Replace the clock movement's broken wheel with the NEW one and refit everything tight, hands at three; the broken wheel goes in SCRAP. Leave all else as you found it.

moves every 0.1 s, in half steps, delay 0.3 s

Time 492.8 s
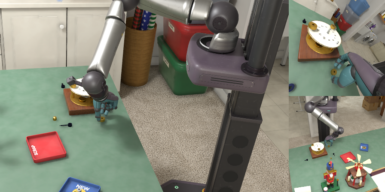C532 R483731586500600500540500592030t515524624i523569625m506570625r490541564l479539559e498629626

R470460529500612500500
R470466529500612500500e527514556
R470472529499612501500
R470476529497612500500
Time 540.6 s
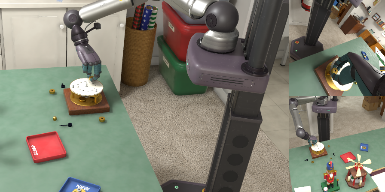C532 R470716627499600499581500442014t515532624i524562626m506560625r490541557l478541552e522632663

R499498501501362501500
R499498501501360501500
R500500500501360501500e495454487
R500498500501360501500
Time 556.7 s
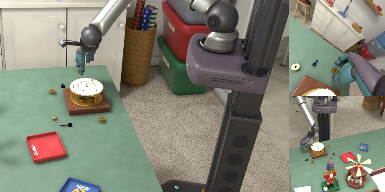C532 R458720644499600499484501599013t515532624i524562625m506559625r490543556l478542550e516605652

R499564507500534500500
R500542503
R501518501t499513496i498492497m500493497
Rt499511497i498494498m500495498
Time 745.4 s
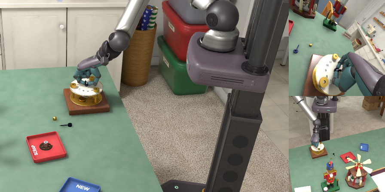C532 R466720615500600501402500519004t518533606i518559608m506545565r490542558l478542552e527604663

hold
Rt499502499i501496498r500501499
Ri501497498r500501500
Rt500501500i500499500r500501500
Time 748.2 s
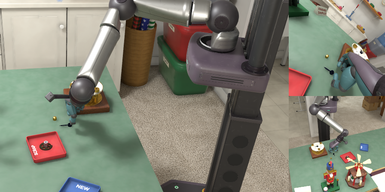C532 R456734575499600503472497596012t517528607i517566608m506544574r490540566l478539560e496636615

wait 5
R502498504
hold
hold
hold
hold
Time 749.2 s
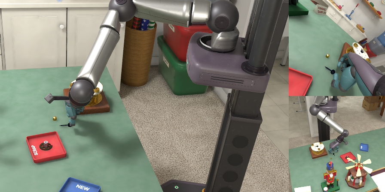C532 R456734575499600503472497596012t517528607i517566608m506544574r490540566l478539560e496636615

R503514503499502499500
R503530503
R503538503
R503534503500502500500t500505500i500495500
R503520503
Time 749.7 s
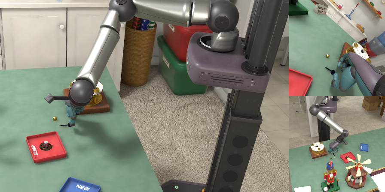C532 R456736575499600503473497596012t517528607i517566608m506544574r490540566l478539560e496636615

R503510503i500495500
Ri500495500
R501500501t500501500i500495500
Rt500498499i500499499
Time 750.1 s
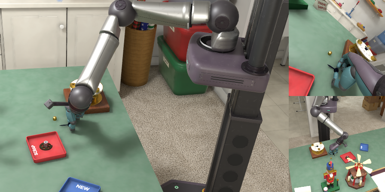C532 R456741575500600503474497596006t517532607i518562608m506544574r490540566l478539560e496640614

Rt501501498i501498498m500500497r500500498l500500498
Rt501502498r500500497l501500497
R501496501t501504499i501496499m500500497
R502480504t500503499m500500497r500500497l501501497
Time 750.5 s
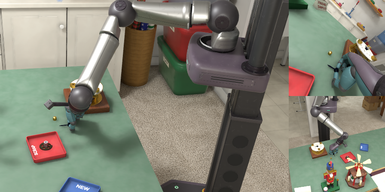C532 R456741575500600503474497596006t517531606i518560608m506544574r490540566l478539560e496640614

R503460508m500500497r500500497
R506430522t500503499i500496498m500500497l500500498e504456539
R513408539m500500497r500500497l500500498
R519402564
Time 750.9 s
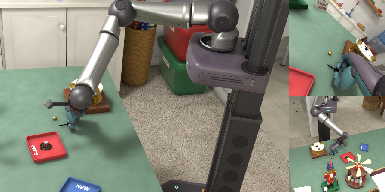C532 R456740575500600503474497596004t518532606i519559608m506544570r490540562l479540556e496640614

R525408587m500500497r500501498l500501498
R532424604500498500500
R535438615e547440602
R538454620m500501499r500501499
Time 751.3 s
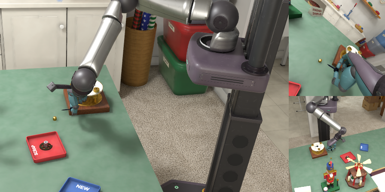C532 R458725583499600503474497596004t518533606i518559608m506544567r490540559l479540554e497630622

R536468622
R532482604
R524496580
R516502545
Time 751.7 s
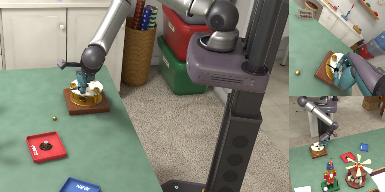C532 R463715602499600502473497596004t518533606i518559608m506544564r490541558l479541553e505618640

R506502522
hold
hold
hold
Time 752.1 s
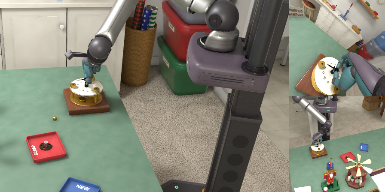C532 R467714615499600502473498596004t518533606i518559608m506545564r490542558l479541553e512613650

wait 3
R504506498499500501500
R506514500e500516506
R506518500
R504518501499500501500
R501516501
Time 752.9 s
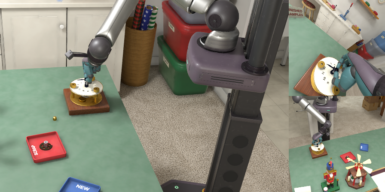C532 R467715615499600502473498596004t518533606i518559608m506545564r490542558l479541553e513613651

R503516500
hold
hold
R501500501
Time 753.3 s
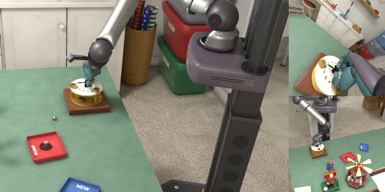C532 R467719615498600501473498596004t518533606i518559608m506545564r490542558l479541553e512616651

hold
hold
Rt500501499i501498499
Rt500501500i500500501
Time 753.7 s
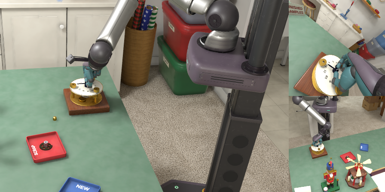C532 R467719615498600502473498596004t518533606i518559608m506545564r490542558l479541553e512617651

Rt500498500i500502500
Rt500495502i499504500
Rt500494500i499506499m500499502r500500502l500500502
Rm500499505r500499504l501498503
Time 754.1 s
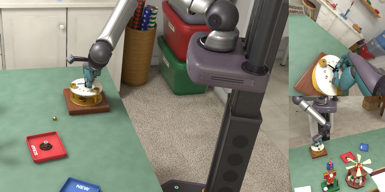C532 R467719615498600502473498596005t518532607i518560609m506545564r490542558l479541553e512617651

Rt500499499m500499507
Rt499501499m500500506r500500504l500498503
R500488497m500500505r499501503l500500502
R495470490i500499500r500500502l500500502
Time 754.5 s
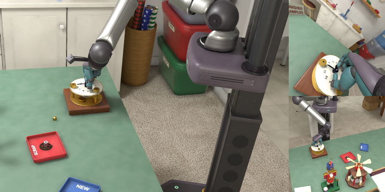C532 R467719615498600502473498596013t518526607i517566608m506544568r490541561l479540555e512617651

R479460472500498500500t500501500r500500502l500500502
R456468445500496500500m500500501
R435488420501492499500r500499501l500500502e453520431
R425510405501492499500r500499501e445542418
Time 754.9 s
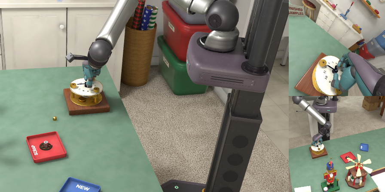C532 R467717615498600502473498596012t517528606i517566608m506543573r490541564l479539558e512616651

R423530403501492499500
R426546406500492500500
R432560414
R438572423500494500500
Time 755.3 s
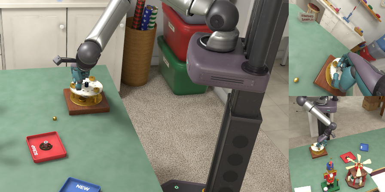C532 R456715601499600502469498595011t517528606i517565608m506543574r490540566l478539560e506617642

R451574438
R468570459500496503500
R484552479
R494528495500498503500
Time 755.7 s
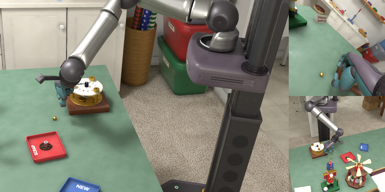C532 R443728585500600502465498594011t517529606i517565608m506543574r490540566l478539560e497630622

R500510500
hold
hold
hold
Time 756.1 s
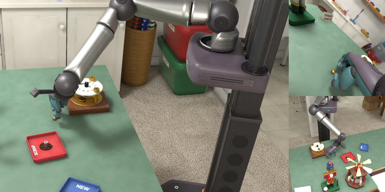C532 R440734583499600503464497593011t517529606i517565608m506543574r490540566l478539560e496636617

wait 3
R503512503
R503526503
R504534501
R504528501t500505500i500495500
R501518501
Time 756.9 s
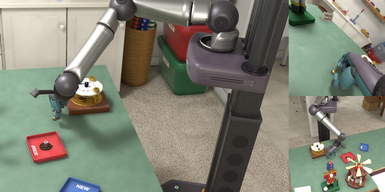C532 R440736583499600503464497593011t517529606i517565608m506543574r490540566l478539560e496637616

R501508501i500495500
Ri501495500
Rt500501500i501495500
Rt500498500i500499500
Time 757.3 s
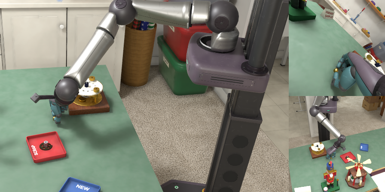C532 R441740583499600503464497593006t517532606i518562608m506543574r490540566l478539560e496639615

Rt500500499i500498498m500500499r500500499l501500499
Rt501504497i501496496m500500497r500500497l501500497
R503496503t501507496i501494496
R503480503t501506497m500500497r500500497l501500497
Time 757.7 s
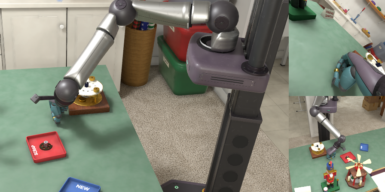C532 R440741583499600503464497593004t517532606i518559608m506543574r490540566l478539560e496639615

R507460507t501507497i501493497m500500497r500500497l501500497
R516432521499502499500m500500497e506458541
R531410537m500500497r500500497l500500498
R547404561500504500500m500500497r500500497l500500498
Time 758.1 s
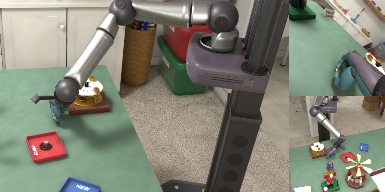C532 R441739583499600503464497593002t518534605i518558607m506543571r490540562l479539557e496638616

R560408573500506500500
R571422585500508500500m500500497r500501498l500501498
R575434592500508500500e548436595
R581448598500508500500e557444597
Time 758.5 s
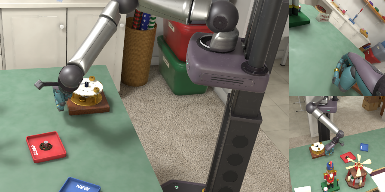C532 R445727588499600502465498594002t518534606i518558608m507543567r491540559l479539554e498629625

R579460597m500501498r499501499l500501499
R568478583500506497500
R552496562
R531504534501504499500r500501499l500501499
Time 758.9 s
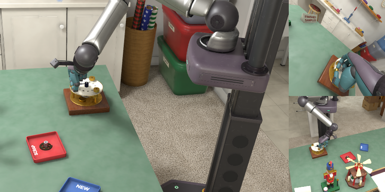C532 R457715603498600502469497595002t518534606i518558608m507543564r491541557l479540552e506617641

hold
R504502504
hold
hold
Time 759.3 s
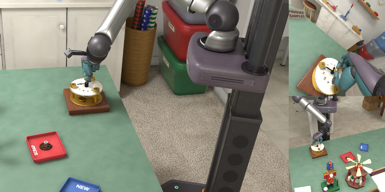C532 R466713615499600502472498596002t518534606i518558608m507544563r490541557l478541551e513612651

hold
hold
hold
hold
hold
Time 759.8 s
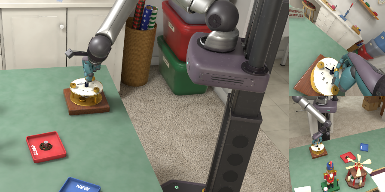C532 R467713615499600503472497596002t518534606i518558608m507544563r490542556l478541551e513612651

R503502500499500499500
R503508500498500496500
R503512500
R501514499
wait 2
R501500501
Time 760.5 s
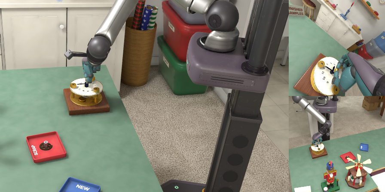C532 R467715615501600502472498596002t518534606i518558608m507544563r490542556l478541551e513613651

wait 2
R501500501t501514493i503485492m500500501r500501501l500500501
R503502500t503523485i506477484m500500502
R503504500t504529479i507473477m500500501
R503506500t503526482i506476480m500501499r500501499
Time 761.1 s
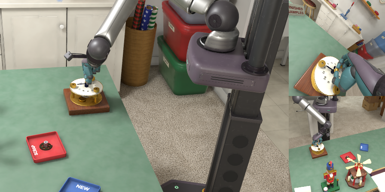C532 R467716615501600502472498596002t518534606i518558608m507544563r490542556l478541551e512614651

R503508500t503524484i505477483m500500497r499501498l500501498
R503512500t503520488i505480487m500501497
R504514501
R504518501t505523485i505478484m500501500l501500500
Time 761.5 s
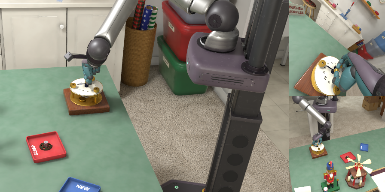C532 R467716615501600502472498596002t517534606i518558608m507545564r490543557l478542552e512614651

R504522501t506525482i506475481m500500501
R503524500t506528480i507473478
R503526500t506530478i507471476
R504526501
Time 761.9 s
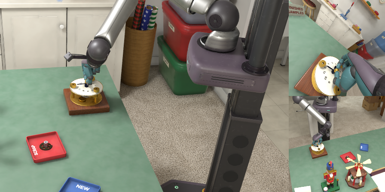C532 R467717615501600502472498596002t516535606i518558608m507546561r489544555l478542550e512615650

R503526503
R503524503e499522504
R503518503e500518506
R502510504e500512503
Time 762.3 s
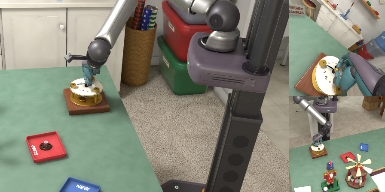C532 R467717615500600502472498596002t516536605i518559607m507545562r489544555l478542550e512615650

R502504504
R502500504
R502496504
R502494504
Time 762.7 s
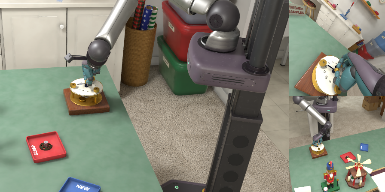C532 R467717615501600502472498596002t516536605i518560607m507545562r489544555l478542550e512616651

R502494504
R502492504
hold
Rt506528476i507470474r500500501
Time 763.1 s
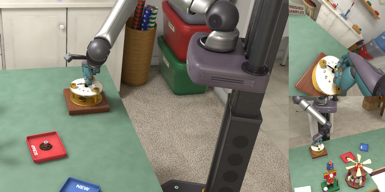C532 R467717615501600502472498596001t516536606i518559608m507545562r489544555l478542550e512615651

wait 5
Rt503516489i503482489
Rt500499500i500499500
Rt500498500i500502500
Rt500496500i499505500
Rt500492500i499510500m500499503r500499502l500499501
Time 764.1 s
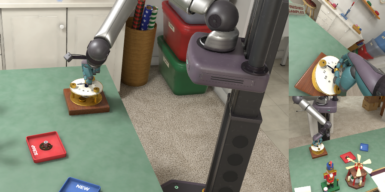C532 R467716615502600502472498596001t516536607i519558609m507545562r490544556l478542550e512615651

Rt501492500i499506499m500498507r500498506l501498505
Rt501496499m500499508r500499504l500498504
Rm500499507r501497504l501498506
R506488500t501502500m500500505r500499504l500500503
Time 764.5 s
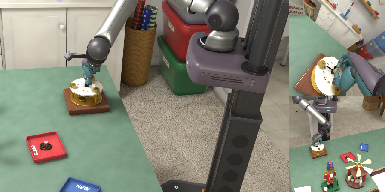C532 R467716615501600502472498596010t516529607i518565609m507545564r490543557l478542551e513614651

R511466500m500500504r500499504l500500503
R525440496i500499500r500500502l500500502
R545416496r500500502
R562402492t498489501i498512500e540432519
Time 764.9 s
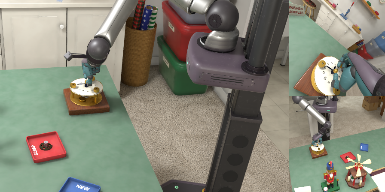C532 R467716615501600502472498596012t517527606i518566608m507543572r490540562l478539557e513614651

R573396492t497482509i497521513l501500501e549428521
R570406492t498479515i498518515e546436516
R561424494t499486513e540446513
R541450494t500493507i500505504
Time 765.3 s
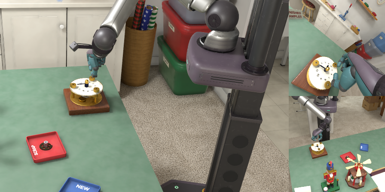C532 R473703614501600502472498596014t517527607i517568608m507544574r490540565l478539559e517605653

R523474496i500503502
Rt500499501
hold
hold
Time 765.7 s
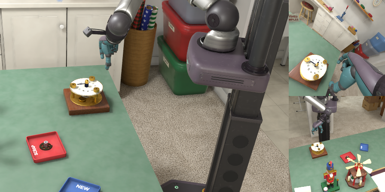C532 R483689613501600502472498596045t515506622i515587623m507544574r490540566l479539559e524595656

Rt500499500
hold
hold
R503500500
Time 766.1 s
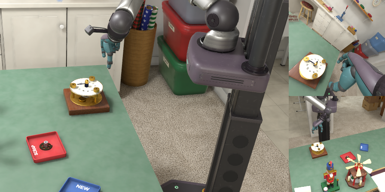C532 R484688613501600502472498596047t515505623i515589624m507544574r490540566l479539559e525594656

hold
hold
hold
hold
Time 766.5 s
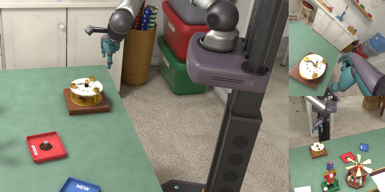C532 R484688613501600502472498596047t515504623i515589624m507544574r490540566l479539559e525594656

hold
hold
hold
hold
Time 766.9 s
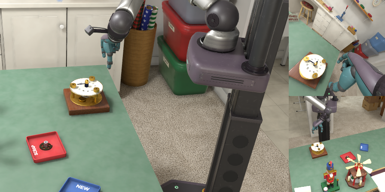C532 R484688613501600502472498596047t515504623i515589624m507544574r490540566l479539559e525594656

done
